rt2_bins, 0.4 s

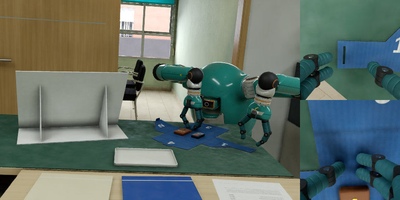R 520 132 16, 1 1 -100, -4 100 1, 15, tips 0 -15 143, 12 17 145, -12 15 145. L 560 437 48, 1 -13 -99, 4 -99 13, 48, tips 0 33 145, 12 -32 146, -12 -32 147. Base. Camera 1769 898 447, -76 -62 -21, -64 77 6

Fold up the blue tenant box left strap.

0 128 128 128 128 128 128 210 128 127 128 128 128 128 128 129 129 129 125 111 128 128 126 165 128 129 128 128 129 128 128 128 128 128 128 128
